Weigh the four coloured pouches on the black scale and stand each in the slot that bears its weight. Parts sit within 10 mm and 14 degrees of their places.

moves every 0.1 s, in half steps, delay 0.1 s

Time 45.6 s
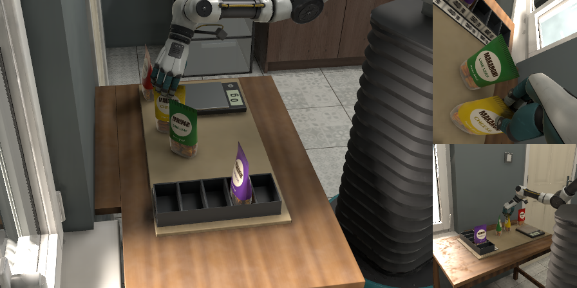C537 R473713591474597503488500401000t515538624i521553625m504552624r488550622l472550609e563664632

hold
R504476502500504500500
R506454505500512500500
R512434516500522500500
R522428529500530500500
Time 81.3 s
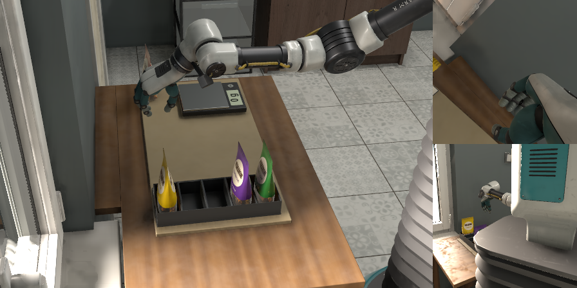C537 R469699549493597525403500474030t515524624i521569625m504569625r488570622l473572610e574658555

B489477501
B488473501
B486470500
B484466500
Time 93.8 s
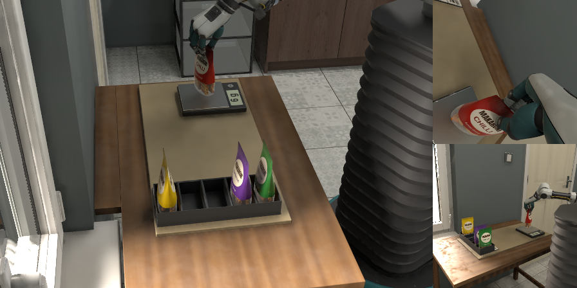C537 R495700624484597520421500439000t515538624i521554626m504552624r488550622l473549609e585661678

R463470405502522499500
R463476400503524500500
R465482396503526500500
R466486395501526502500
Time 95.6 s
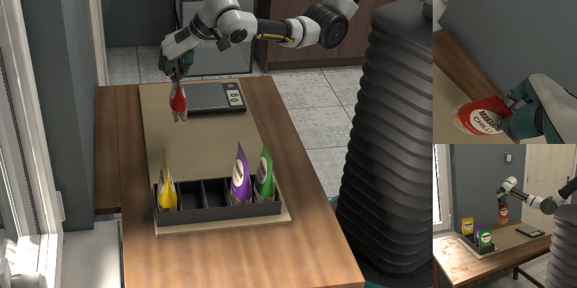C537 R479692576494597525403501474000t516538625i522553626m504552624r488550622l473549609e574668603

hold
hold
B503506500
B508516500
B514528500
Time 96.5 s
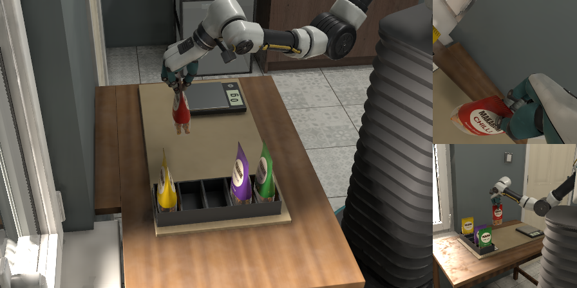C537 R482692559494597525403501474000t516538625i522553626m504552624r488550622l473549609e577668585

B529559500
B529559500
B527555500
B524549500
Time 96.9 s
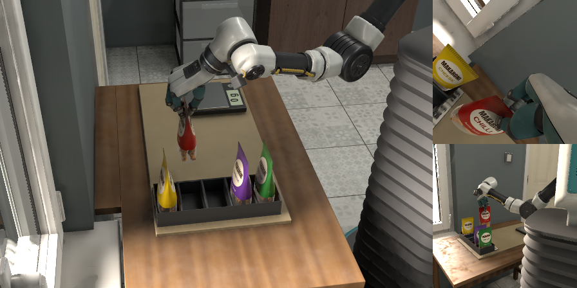C537 R487692532494597525403501474000t516538625i522553626m504552624r488550622l473549609e581668559

B519539500
B514529500
B509518500
hold
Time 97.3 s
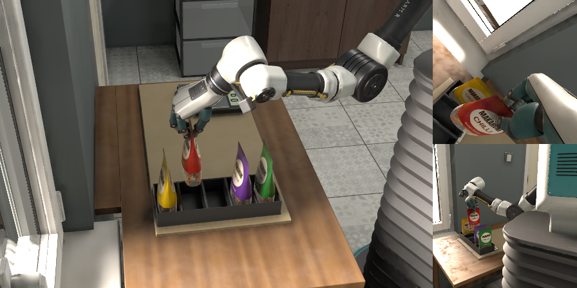C537 R490691513494596526403501474000t516538625i522553626m504552624r488550622l473549609e585668540

Rt499515495
hold
hold
hold
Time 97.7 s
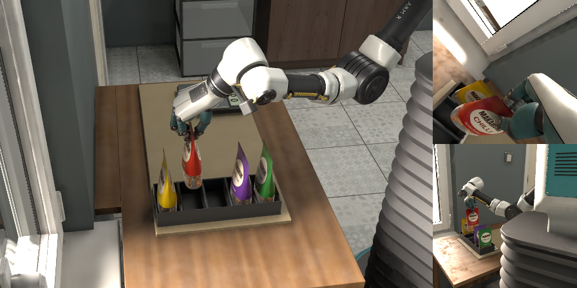C537 R490692512494597525403501474000t515538625i522553626m504552624r488550622l473549609e585668538

hold
hold
hold
hold
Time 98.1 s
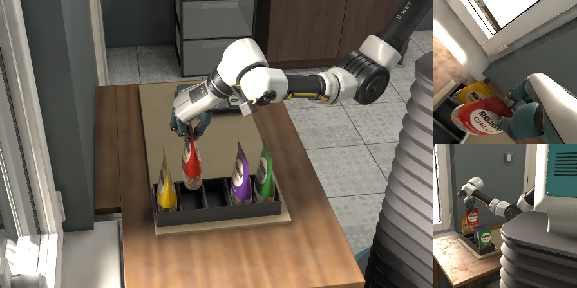C537 R490692511494597525403501474000t515538625i522553626m504552624r488550622l473549609e585668538

R502514496497500500500
R504532492
R506548491497502500500
R504552495
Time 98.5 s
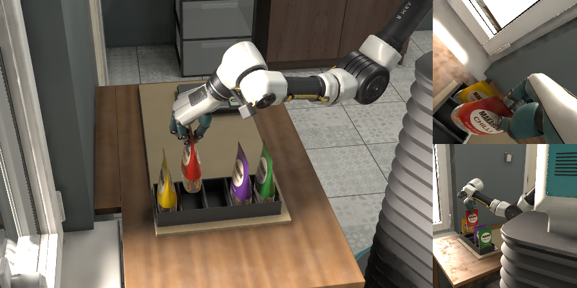C537 R490694511494597524403501474000t515538625i522553626m504552624r488550622l473549609e586669538

R502554496498500501500
R502552499
R503546500
R503538500
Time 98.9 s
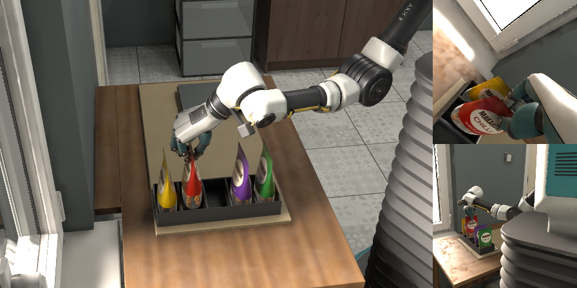C537 R490706510495597523403501475000t515538625i522553626m504552624r488550622l473549609e588670539

R503522498
hold
hold
R503496500
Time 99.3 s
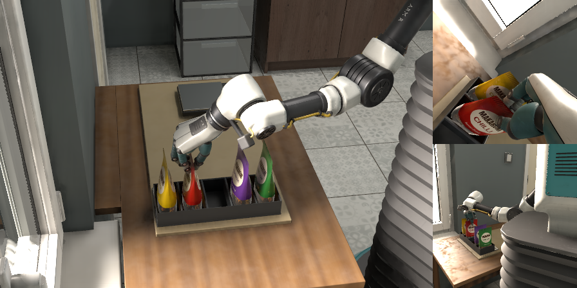C537 R490712510494597523403500475000t515538625i522553626m504552624r488550622l473549609e588671539

hold
Rt500507498i499494498m500499500r500499500
R503498500500502500500t499500500i500499500m500499500r500499500
Rt500498500i500502500m500502500r500502500l500502500
R503498500500502500500t500496500i500505500m500505500r500505500l499505500
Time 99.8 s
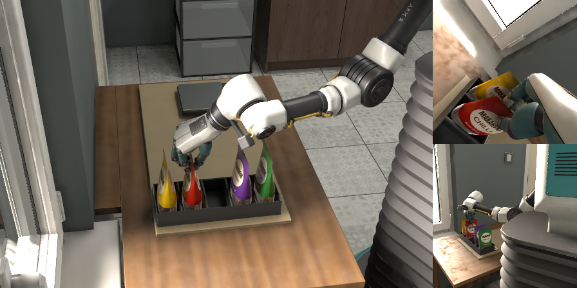C537 R490712510494597523403500475001t515537625i522554626m504552624r488550622l473549609e588671539

R502496499t500491499i500513499m500512500r500515500l499515501
R502494499t500479499i500526498m500522501r500524500l499523501
R502482499t500477499i500526498m500525501r500526500l500526501
R503464500500498500500t500483500i499516500m500517501l500520500
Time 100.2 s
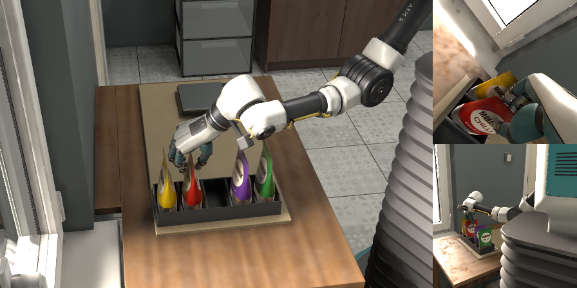C537 R490712510495597523403501476024t515527625i522567626m504565624r488565622l472564610e588671539

R504442502m500509500r500510499l501511499
R509420506l501506499
R522410516
R540408530
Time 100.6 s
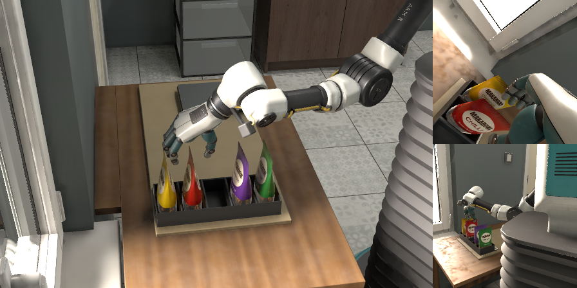C537 R491702510495597523403500475057t515510624i521583626m504582625r488583621l472584609e588670539

R554416542
R560422547
R556434545
R548448537
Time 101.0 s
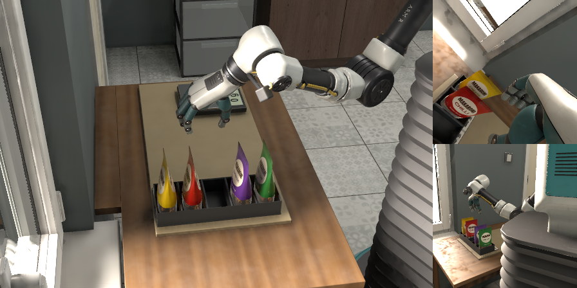C537 R499686518494597523403500475058t515510625i521583626m504583625r488584621l473586609e590673543

R531468522
R514484509
hold
R503496500500500500500
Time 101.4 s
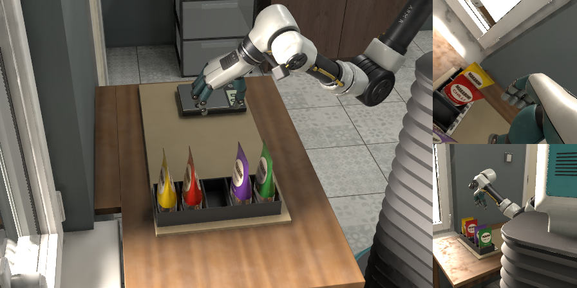C537 R506679523494597523403500475058t515510625i521583626m504583625r488584621l473586609e591675546

hold
hold
hold
hold
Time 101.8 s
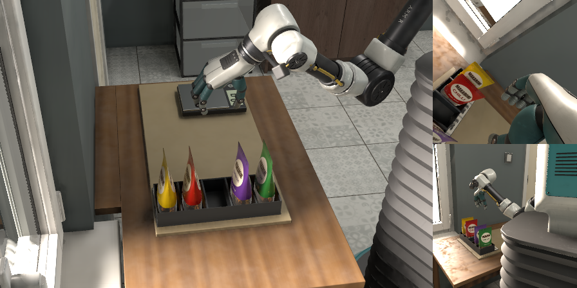C537 R506679523494597523403500475058t515510625i521583626m504583625r488584621l473586609e591675546

hold
hold
hold
hold
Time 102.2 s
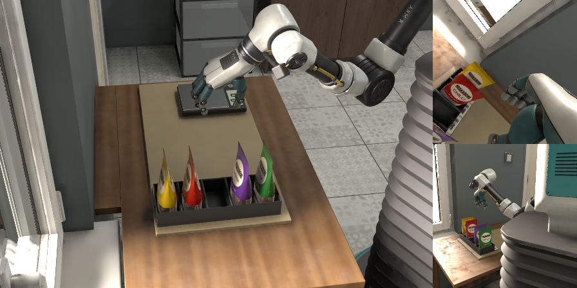C537 R506679523495597523403500475058t515510625i521583626m504583625r488584621l473586609e591675546

hold
hold
hold
hold
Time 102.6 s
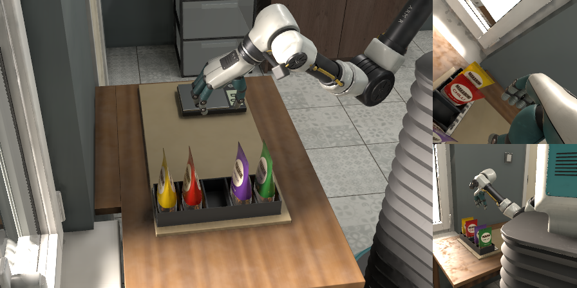C537 R506679523494597523403500475058t515510625i521583626m504583625r488584621l473586609e591675546

done
